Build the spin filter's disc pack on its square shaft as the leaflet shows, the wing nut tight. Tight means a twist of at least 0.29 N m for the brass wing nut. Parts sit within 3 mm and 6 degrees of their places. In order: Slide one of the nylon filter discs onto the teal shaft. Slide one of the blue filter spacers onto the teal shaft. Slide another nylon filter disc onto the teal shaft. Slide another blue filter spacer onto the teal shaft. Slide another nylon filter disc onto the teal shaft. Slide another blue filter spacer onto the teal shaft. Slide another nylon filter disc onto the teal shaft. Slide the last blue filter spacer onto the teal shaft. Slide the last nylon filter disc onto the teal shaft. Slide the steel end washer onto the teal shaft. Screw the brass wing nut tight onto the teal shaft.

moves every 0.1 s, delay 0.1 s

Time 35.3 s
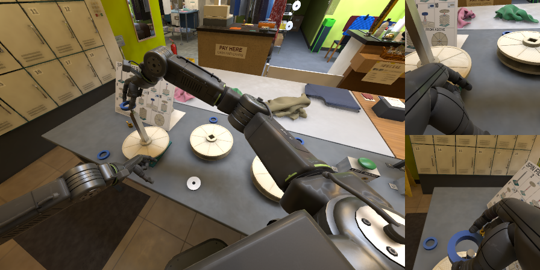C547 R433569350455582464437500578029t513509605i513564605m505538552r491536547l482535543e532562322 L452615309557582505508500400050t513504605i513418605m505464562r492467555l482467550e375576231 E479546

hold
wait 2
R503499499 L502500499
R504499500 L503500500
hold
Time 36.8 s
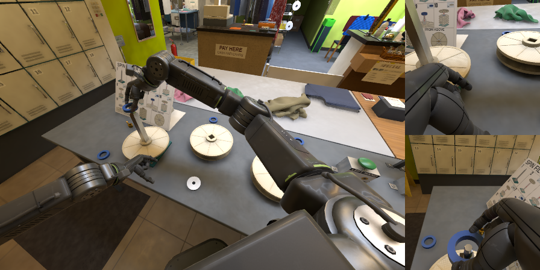C547 R433573351455582464437500578029t513509605i513564605m505538552r491536547l482535543e534565322 L452615309557582505508500400050t513504605i513418605m505464562r492467555l482467550e375576231 E479546

R501521499
R501521499
R501527499
R501534500e504515497
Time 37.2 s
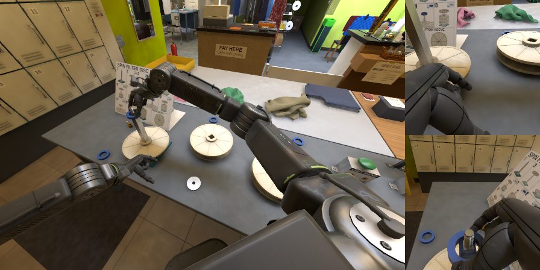C547 R433580351455582464437500578029t513509605i513564605m505538552r491536547l482535543e535569322 L452615309557582505508500400050t513504605i513418605m505464562r492467555l482467550e375576231 E479546

R501540499t502519498i501483496
R501542499
R502543499
R502544499
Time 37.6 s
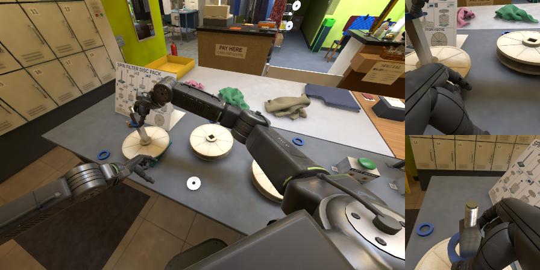C547 R433592351455582464437500578029t513509605i512564605m505538552r491536547l482535543e536574320 L452615309557582505508500400050t513504605i513418605m505464562r492467555l482467550e375576231 E479546

R502543500
R501542499
R501536499
R501530499t500518497
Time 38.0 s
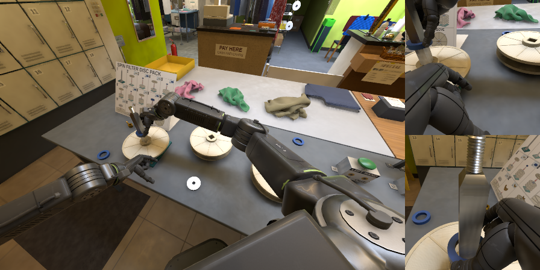C547 R434606351455582464437500578029t514509605i512564605m505538552r491536547l482535543e536581318 L452615309557582505508500400050t513504605i513418605m505464562r492467555l482467550e375576231 E479546

R501520499
R501513499
R501508499
R501505499
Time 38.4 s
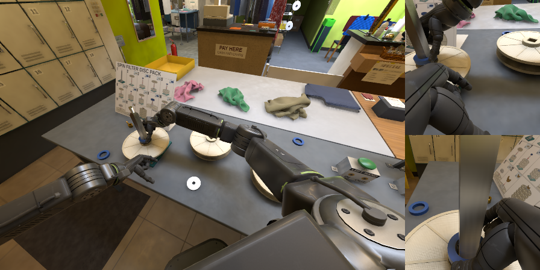C547 R434614351455582464437500578029t514509604i512564605m505538552r491536547l482535543e536585317 L452615309557582505508500400050t513504605i513418605m505464562r492467555l482467550e375576231 E479546

R501503499
Rt499518498i503483496
hold
hold
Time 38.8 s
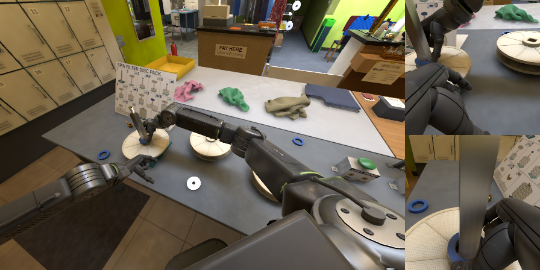C547 R434616351455582464437500578029t513509604i512564605m505538552r491536547l482535543e536586316 L452615309557582505508500400050t513504605i513418605m505464562r492467555l482467550e375576231 E479546

hold
Rt501510500i501491499
R501499500t501500500i499500500
Rt501499500i500501500
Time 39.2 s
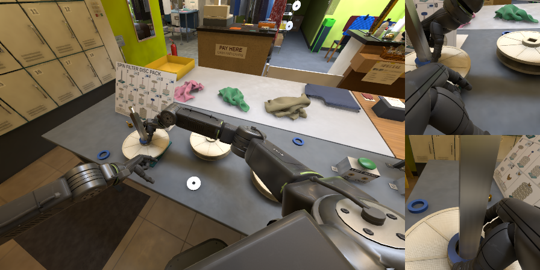C547 R434616351455582464437500578030t512508604i513563605m505538552r491536547l482535543e536586316 L452615309557582505508500400050t513504605i513418605m505464562r492467555l482467550e375576231 E479546

R502497500t501499500i500502500
R507492504t500498500i500502500
R515486509t500498500i500502500
R527479516t500493500i500510500m500499504r500500501l500500502
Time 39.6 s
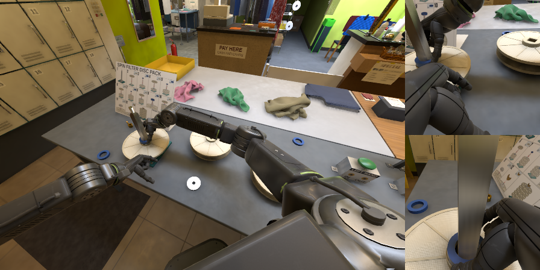C547 R434616351455582464437500578033t513506604i513566605m505538552r491536547l482535543e536586316 L452615309557582505508500400050t513504605i513418605m505464562r492467555l482467550e375576231 E479546

R540476520500502500500t500489500i500515500m500498506r500499505l500499503e530488507
R553478519500508500500t500491500m500499507l500498505e546490505
R564485515500515500500t500497500m500500505r500499503 L503499500
R571494509500520500500m500501504r500500502l500500502 L508498506e503499512
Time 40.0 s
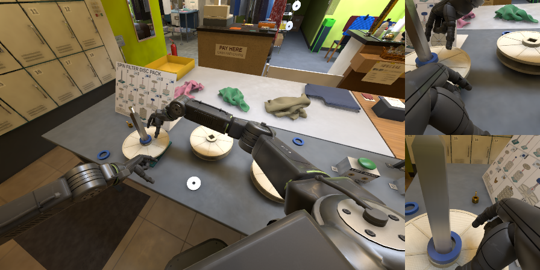C547 R444609357454582465439500579049t512496605i513580606m505536558r491535551l482534546e545583318 L452615309557582505508500400050t513504605i513418605m505464562r492467555l482467550e375576231 E479546

R575500505500522500500t500501500i500501500r500500502l501500501 L516496514
R576504502500523500500m500500502l501500501 L526493525500502500500
R576505502500523500500r500500502l501500502 L534490534500503500500
R576506501499523500500 L541488541500505500500
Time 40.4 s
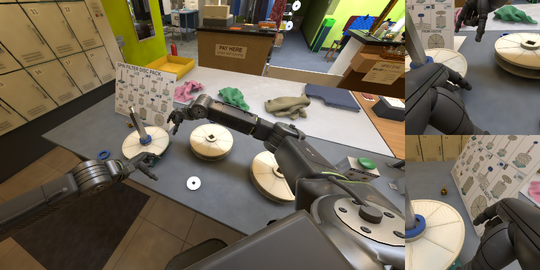C547 R467608360448582477459499591050t513496605i513582605m505537562r491534553l482533548e567583315 L456614313557582504508500400050t513504605i513418605m505464562r492467555l482467550e377577237 E479546

R575506501499523500500l500500501 L546486546500506500500
R575506500499524500500r500499501 L549486549501507500500e539496561
R575506500500524500500 L550485551501507500500
R575506501500524500500e549480468 L550485551501507500500
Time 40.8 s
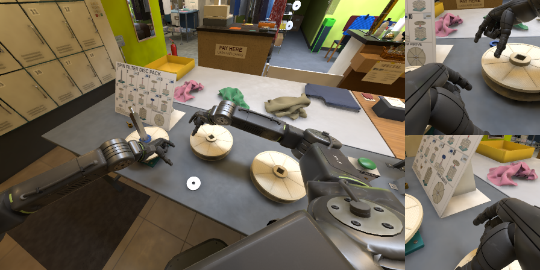C547 R490610360443582491484500599050t513496605i513582605m505536562r491534555l482533550e586582305 L470610326558582500501499400050t513504605i513418605m505464562r492467555l482467550e386578254 E479546

R574506501500524500500 L550484551501507500500
R574506501500524499500 L550485551501507500500
R574506500500524499500 L550487550501506500500
R574506500500523499500 L547497545501506500500
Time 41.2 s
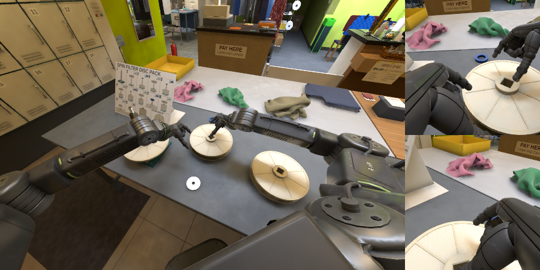C547 R514612361443582506510500599050t513496605i513582605m505536562r491534555l482533550e601575294 L486606342557582495493499400050t513504605i513418605m505464562r492467555l482467550e402575271 E479546

R573506500499523500500 L542509538501505500500
R573505501500523500500 L531519526502504500500
R572505501500524500500 L521524515
R572505500500524499500 L510519506
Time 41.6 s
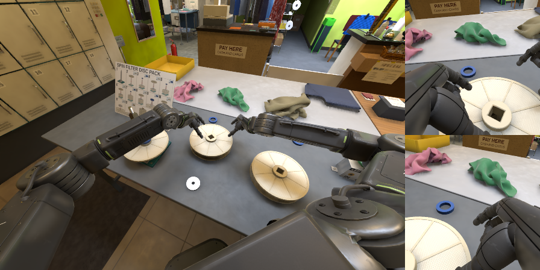C547 R537614361446582520535500594050t513496605i513582605m505536562r491534555l482533550e610564284 L500607355557582491486499401050t513504605i513418605m505464562r492467555l482467550e419574281 E479546

R572505500500524499500 Le508503502
R573505501499524499500
R573505501500524499500 L500501499
R573506501500524500500 L500500499500500500500
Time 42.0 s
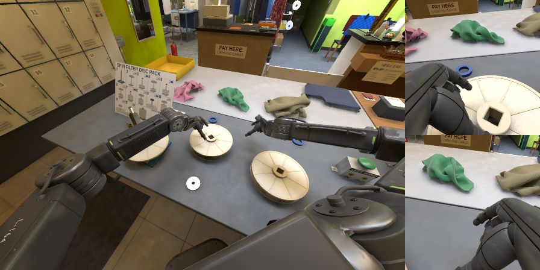C547 R561616362453582534558500581050t513496605i513582605m505536562r491534555l482533550e615553276 L503612357557582492485500401050t513504605i513418605m505464562r492467555l482467550e423576282 E479546

R572505501500524500500
R572505501500524500500
R572505501500524499500 L499499498
R569505501500522499500
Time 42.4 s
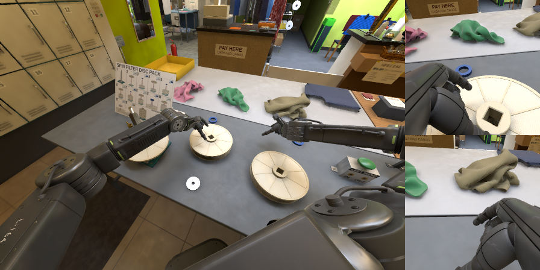C547 R584618363463582544577500563050t513496605i513582605m505536562r491534555l482533550e616545272 L503613357557582492485500401050t513504605i513418605m505464562r492467555l482467550e423576282 E479546

R564504501500518499500
R553504501500512499500
R542502501
R527501500
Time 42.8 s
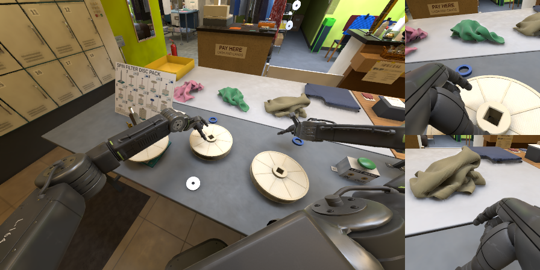C547 R605619363473582551589500546050t513496605i513582605m505536562r491534555l482533550e616543270 L502613357557582492485500401050t513504605i513418605m505464562r492467555l482467550e423576282 E479546

hold
hold
hold
hold
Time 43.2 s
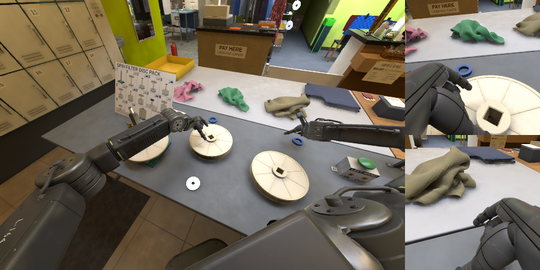C547 R612620363475582552590500544050t513496605i513582605m505536562r491534555l482533550e616542270 L502613357557582492485500401050t513504605i513418605m505464562r492467555l482467550e423576282 E479546

hold
hold
R498499498 L499499498
R497499498 L498499498
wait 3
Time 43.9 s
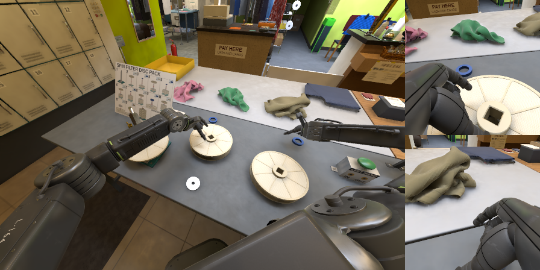C547 R612620363475582552590500544050t513496605i513582605m505536562r491534555l482533550e616542270 L502613357557582492485500401050t513504605i513418605m505464562r492467555l482467550e422576281 E479546

L504504498i500501500
L510509498t500496500i500505500
L515516497
L517520497i500504500
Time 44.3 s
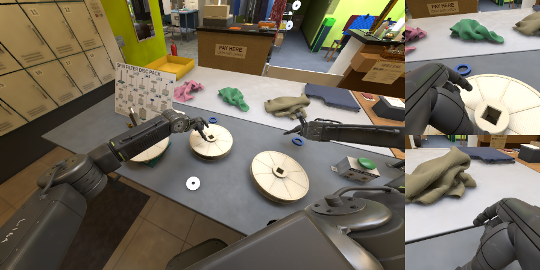C547 R612620363475582552590500544050t513496605i513582605m505536562r491534555l482533550e616542270 L504614357557582492485500401047t513502605i513421606m505464562r492467555l482467550e423577282 E479546

L514520497t500497500i500504500
L509517498t500497500i500504500
L505511498i500504500
Lt500497500i500504500
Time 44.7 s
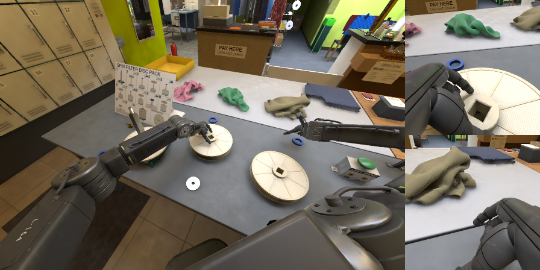C547 R612620363475582552590500544050t513496605i513582605m505536562r491534555l482533550e616542270 L508620356557582491485500401041t513499605i513425606m505464562r492467555l482467550e428580282 E479546

L500501498i500504500
Lt500497500i500504500
Li499504500
Lt499497500i499500500
Lt499497500
Li500499500
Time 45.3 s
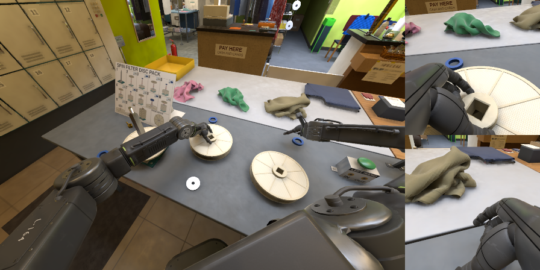C547 R612620363475582552590500544050t513496605i513582605m505536562r491534555l482533550e616542270 L508621356557582492485500401036t513495605i513429606m505464562r492467555l482467550e428581282 E479546

Lt499497500
Lt499497500
hold
Lt499497500
Lt499497500
Lt499496500
hold
Lt499501500
Lt499495500i500506500
Lt500489499i501512499m500500498r500500498l500500498
Lt500483498i501517498m500500497
Lr500500497l501500498
R501499498500501500500 L499499499t500482498i501517498m500500497l501499498
R507501492500502500500 L499490499i501518498m500500497r500500498
R515504486500504500500 L497479499r500500498l500500498
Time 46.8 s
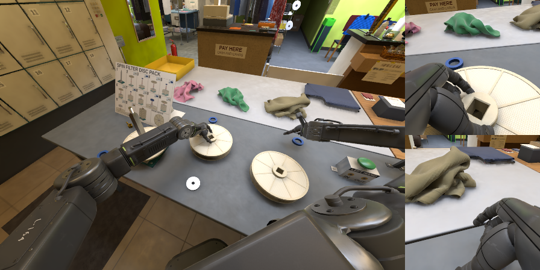C547 R612620363475582552590500544050t513496605i513582605m505536562r491534555l482533550e616542270 L508621356557582492485500401031t514491605i513430605m505464559r492467553l482467548e428581282 E479546

R525507477500507500500 L491464498500498500500t500482497m500500497r500500498l500500498
R532509471500510500500 L483453496500495500500e479475502
R533508470500511500500 L473445494500492500500m500500498r500500498l500500498
R529508473500509500500e503498489 L465441494500490500500
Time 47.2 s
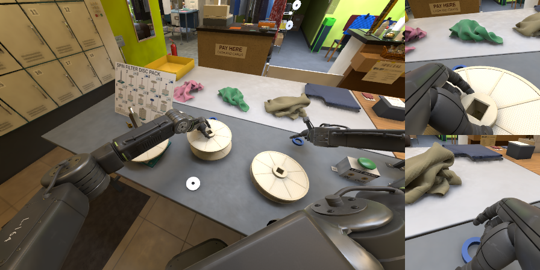C547 R620622357479582554593500537050t513496605i513582605m505536562r491534555l482533550e616540268 L505611356557582493488500401031t512491605i513430605m505464555r492467550l482466545e425577282 E479546

R519505482500506500500e503501491 L459440493500488500500t502483498m500499498r500499498l500499498
L456439493500488500500
L456439493500487500500
L455439493500487500500
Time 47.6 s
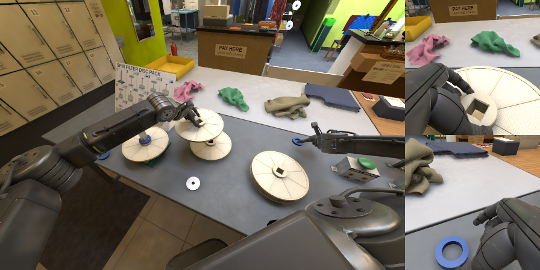C547 R626624351482582555595500531050t513496605i513582605m505536562r491534555l482533550e617539265 L493592355557582501501500400032t513491605i513430605m505463553r492466548l482465543e414567280 E479546

R500499498 L455439493500487500500r500499499
L455440493500487500500e475468487
L453443493500487500500e476470485
L449448492500487500500e476472483
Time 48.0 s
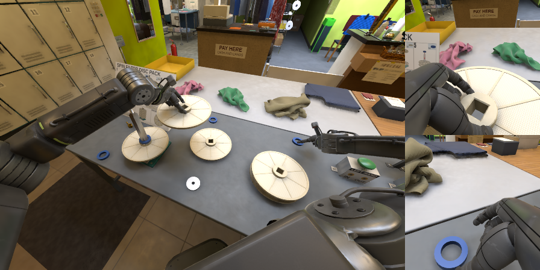C547 R626624351483582555595500530050t513496605i513582605m505536562r491534555l482533550e617539264 L481576354557582508514500401032t513491605i513430605m505463553r492465548l482465543e404558276 E479546

L441461491500487500500e472481478
L434477490499487500500e468490472
L429490490500487500500e467498469
L428499490500487500500e469504469
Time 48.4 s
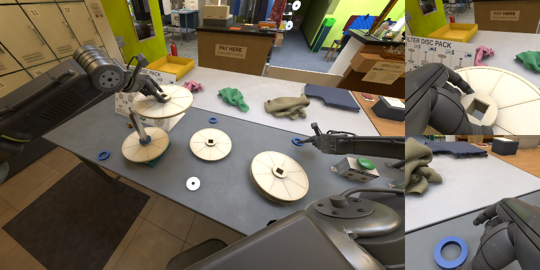C547 R626625351483582555595500530050t513496605i513582605m505536562r491534555l482533550e617539265 L461563352555582517530500405032t513491605i513430605m505463553r492465547l482465543e395551270 E479546

L432502491500488500500t503482498r500499499e472503469
L439504492500490500500
L451504493499493500500
L463503494
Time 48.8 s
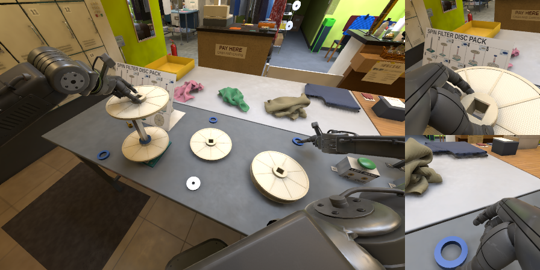C547 R626624351483582555595500530050t513496605i513582605m505536562r491534555l482533550e617539265 L440563351552582524542500409032t514491605i512430605m505463553r492464547l482465543e386552260 E479546

L477501496
hold
L495499498
hold
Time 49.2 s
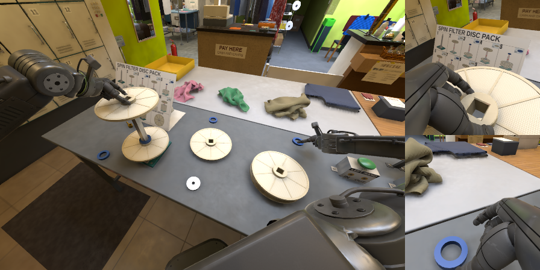C547 R626624351483582555595500530050t513496605i513582605m505536562r491534555l482533550e617539265 L432564350552582525544499410032t514491605i512430605m505463553r492464547l482465543e383553256 E479546

hold
Lt500482498
R498501502t500505500i500495500 L499500498
R497506506 L499501498501501500500
R496513511 L499507497501502500500
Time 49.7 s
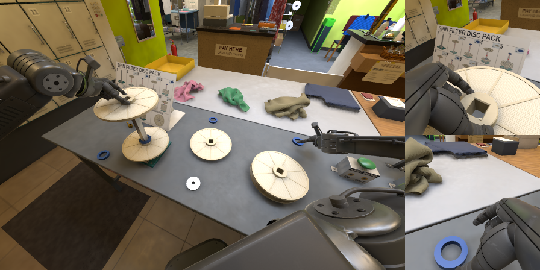C547 R626624351483582555595500530049t513497605i513581606m505536562r491534555l482533550e617539265 L432564350552582525544499410032t513491605i512430605m505463553r492464547l482465543e382553256 E479546

R495518515t500504500i500496500 L499517498
R495520515t500504500i500496500 L499524498500501500500
R495519511t500504500i500496500 L499525498
R497514506t500503500i500496500 L499522498
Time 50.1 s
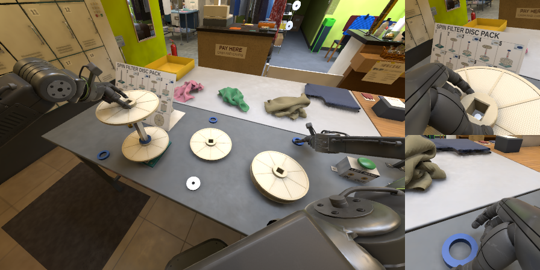C547 R625630356482582555595500530040t513503605i513575606m505536562r491534555l482533550e617545269 L432568350552582524542500409032t513491605i512430605m505463553r492464547l482465543e382555255 E479546

Rt500503500i500496500 L499520498
Rt500503500i500496500 L499523498
Rt500503500i500496500 L499531498
Rt500503500i500495500 L499537498
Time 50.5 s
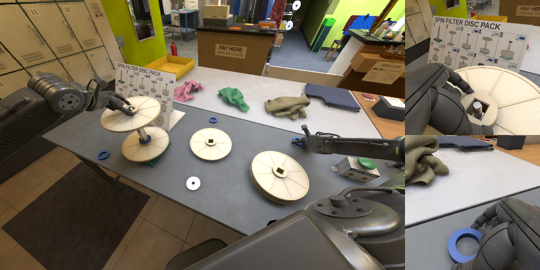C547 R625633357483582555595500530034t513506605i513570605m505536562r491534555l482533550e617548271 L432575350552582524542500409032t513491605i513430605m505463553r492464547l482465543e381559254 E479546

Rt500503500 L499542498e499517495
Rt500499500i500499500 L499543498e500517496
Rt500505500i500495500 L499543498e501517497
Rt500512499i501488498m500500497r500500498l500500498 L499543498
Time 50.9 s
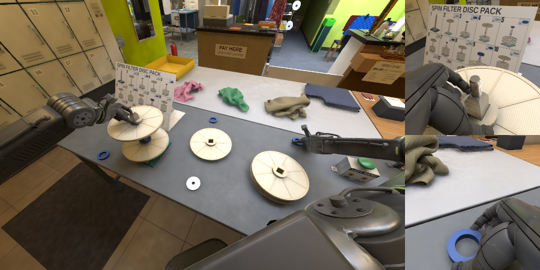C547 R625633357483582555595500530032t513508605i513568606m505536562r491534555l482533550e617548271 L432588350552582524542500409032t513491605i513430605m505463553r492464547l482465543e381564252 E479546

Rt501518498i502483497l501500498 L499543498
Rr500500497 L499539498
Rt500519497i501483497m500500497l501501498 L500530498
Rr500500498 L500521498
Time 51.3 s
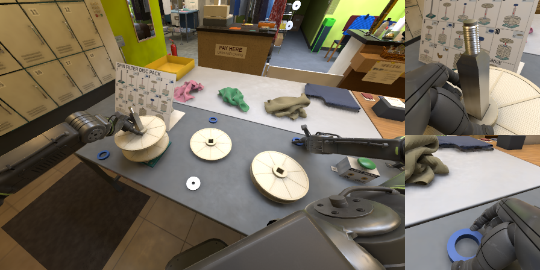C547 R625633357483582555595500530029t513509605i513566605m505537560r491533553l482533548e617548271 L432602350552582524542500409031t514490605i513430605m505463553r492464547l482465543e381571251 E479546

Rt501518497m500500497r500500498l500500498 L500513498
Rm500500497r500500498l500500498 L500508498
L499505498
Rm500500498r500500498l500500498
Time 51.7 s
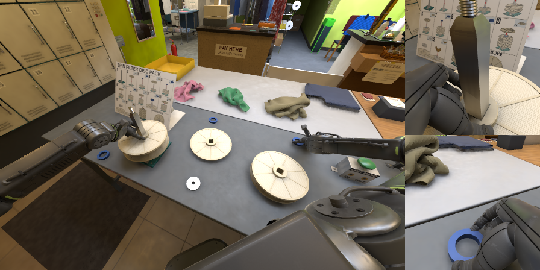C547 R625633357483582555595500530029t513510604i512566605m505537556r492533551l482533546e617548271 L432608349552582524542500409031t514490605i513430605m505463553r492464547l482465543e382574251 E479546

hold
Rt500518498i502483497m500501498r500501498l500501498
hold
hold
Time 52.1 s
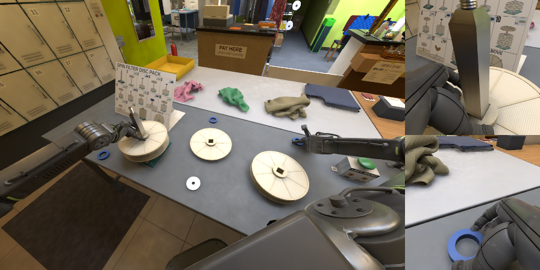C547 R625633357483582555595500530029t513510604i512566605m505537554r492534549l482534544e617548271 L432609349552582524542500409031t514490605i513430605m505463553r492464547l482465543e382574251 E479546

R497489499 L499500498t500491499i500509499
R493478499r500501499 Lt499500500i500501500
R481467498 Lt500501500i500499500
R467463497500499500500 L498498498t500502500i500499500
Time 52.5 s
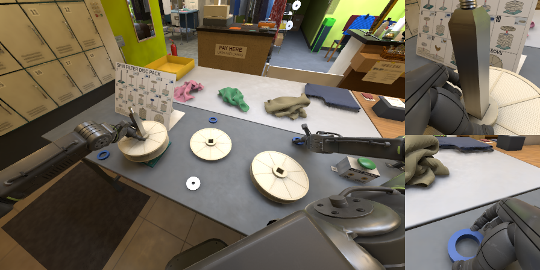C547 R624631358483582555595500530029t512510605i512566605m505538553r492534548l482535543e617547270 L432609349552582524542500409032t514491605i512429605m505463553r492464547l482465543e382574251 E479546

R451464496500494500500 L493492495t500502500i500498500
R440468496500488500500 L486486491t500503500i500498500
R433472495500483500500 L480477480t500509500i500492500m500501503r500500502l500500501
R431473495500481500500 L480473468t499510500i500491500m500500505r500501503l500502505e481483470
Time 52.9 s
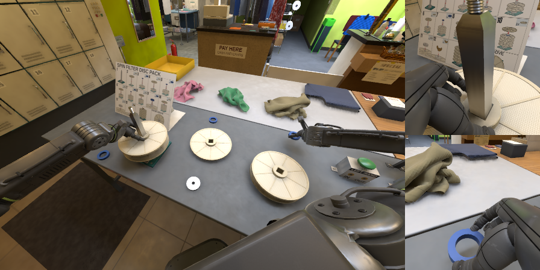C547 R611620357480582554594500534029t512510605i512566605m505538553r492535547l482535543e617542267 L430607349552582524542500409036t514493605i513427605m505463553r492464547l482465543e381573249 E479546

R429474495500480500500 L492475454m500500506r500502506l500501504e480484464
R428474495500479501500 L508482443m500500505r500501503l500501502e482489461
R428474495500478501500 L523491437m500500505l501501502e486495463
R429474495501478501500 L532496435r500500502l501501502e489499466
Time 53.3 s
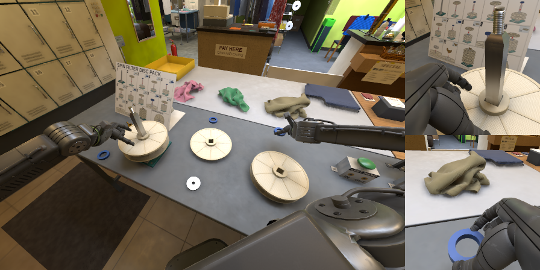C547 R589612356470582548585500553029t512510605i512566605m505538553r492535547l482535543e617541267 L427600337552582525543501410050t513503605i513418605m505463559r492466552l482466547e375569239 E479546

R429474496501478500500 L537499435m500500502e492500471
R429474496501479500500 L540500436e495503477
R429474496500479500500 L545504443r500500502l500500501e500508491
R429474495500479501500 L551510455l500500501e505514509
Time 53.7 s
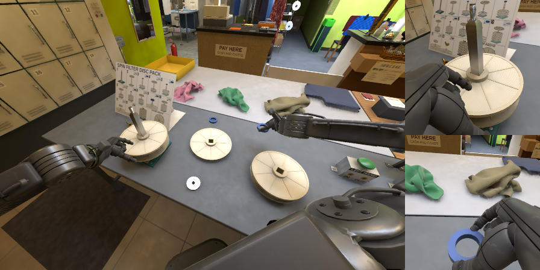C547 R566604356460582540570499571029t512510605i512566605m505538553r492535547l482535543e617544270 L436599317551582525543501410050t513503605i513418605m505463562r492466553l482467549e372569229 E479546

R429474496500479501500 L555519479
R429474496500479501500 L556526503
R429475496500479501500 L556530522
R429474496501478501500 L554532532
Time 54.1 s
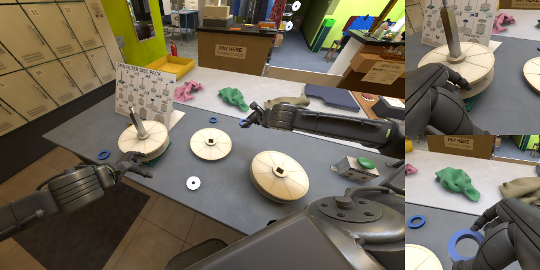C547 R543596355452582530553500585029t512510605i512566605m505538553r492535547l482535543e614554279 L453604308552582525543500410050t513503605i513418605m505463562r492466555l482467550e375575236 E479546

R429474496501478501500 L551531534e542530552
R429474495501479500500 L546529533e541524545
R429473495500479500500e455523547 L539524527
R428473495500479500500e454506546 L530519522
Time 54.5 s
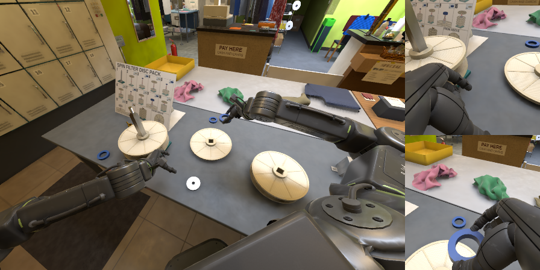C547 R521589354446582518532500595029t512510605i512566605m505538553r492535547l482535543e605568292 L469614317552582524542500409050t513503605i513418605m505463562r492466555l482467550e388585253 E479546

R428473495500479500500e454490544 L519512513
R427473495501479500500e453482541
R428474495501479501500e450483537
R428474495501479501500e447480534 L500499500500500500500
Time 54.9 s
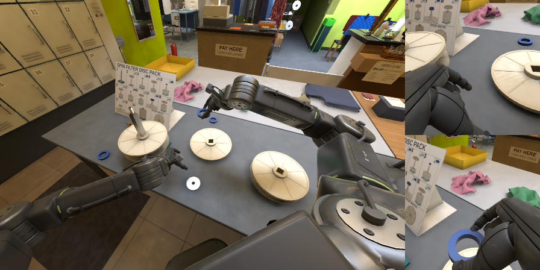C547 R498581353443582505509500600029t512510605i512566605m505538553r492535547l482535543e590568307 L477619323552582524542500409050t513503605i513418605m505463562r492466555l482467550e395589259 E479546

R428474495500479501500e446480530
R428474496500480501500e444483526
R428475496500480501500e440485522
R428476496501480501500
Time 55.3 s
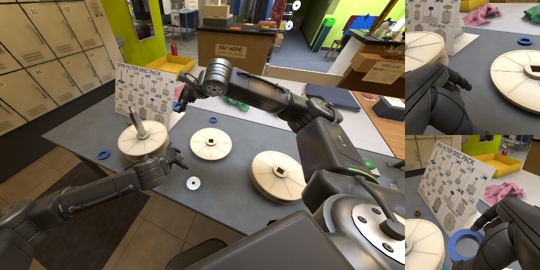C547 R478574352443582493489500599029t512510605i512566605m505538553r492535547l482535543e574562317 L477619323552582524542500409050t513503605i513418605m505463562r492466555l482467550e396588259 E479546

R427481496501480501500 L500500498
R427487496501480501500
R430495496500483501500
R438502496500488501500
